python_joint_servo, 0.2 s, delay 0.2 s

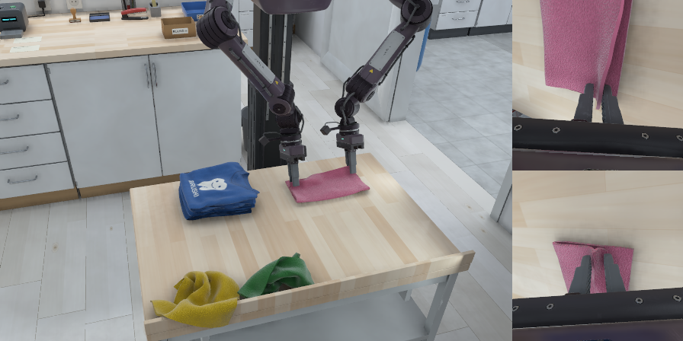R joints 62 23 -127 80 -24 -39 53, 454 -120 827, 42 -2 -91, -91 4 -42, 16. L joints 59 21 -123 80 -24 -41 -134, 444 90 826, 42 -1 -91, -91 4 -42, 10. Torso joints 943. Base. Camera 1580 -641 1713, -78 27 -56, 32 95 2
right.servo_j([1.091, 0.393, -2.211, 1.401, -0.418, -0.682, 0.927])
right.gripper.move(0.016)
left.servo_j([1.036, 0.373, -2.140, 1.396, -0.418, -0.710, -2.338])
left.gripper.move(0.010)
torso.move(0.943)
base.move(0.000, 0.000, 0.000)

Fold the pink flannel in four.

right.servo_j([1.097, 0.400, -2.207, 1.416, -0.424, -0.690, 0.929])
right.gripper.move(0.030)
left.servo_j([1.042, 0.379, -2.137, 1.411, -0.426, -0.717, -2.335])
left.gripper.move(0.030)
